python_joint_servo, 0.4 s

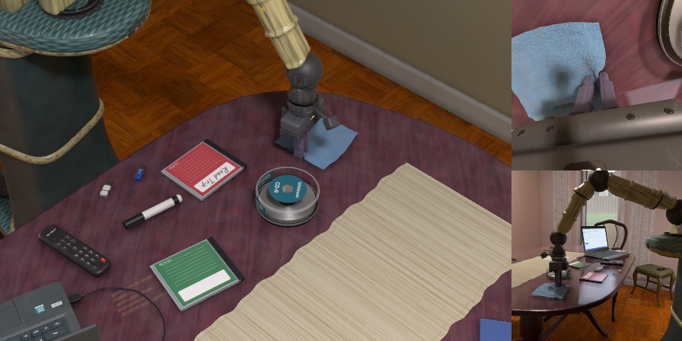R joints -4 66 3 86 -6 28 15, 609 54 13, 1 0 -100, -9 -100 0, 12. Torso joints 718. Camera 1182 -1213 1328, -34 62 -71, 88 48 0
arm.servo_j([-0.071, 1.147, 0.046, 1.506, -0.100, 0.480, 0.267])
arm.gripper.move(0.012)
torso.move(0.718)

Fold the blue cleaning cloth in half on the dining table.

arm.servo_j([-0.087, 1.156, 0.043, 1.491, -0.096, 0.494, 0.278])
arm.gripper.move(0.002)
